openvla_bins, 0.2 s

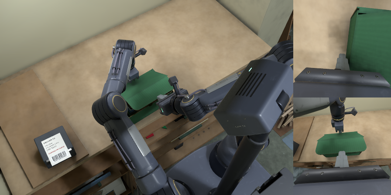R 54 2 1255, -43 -13 89, 81 -49 32, 0. L -81 -66 1471, 0 55 84, 58 68 -45, 0. Base. Camera 1239, -1 -55 -83

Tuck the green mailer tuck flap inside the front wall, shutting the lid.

126 131 136 135 123 131 0 128 128 128 128 128 128 9 128 128 128
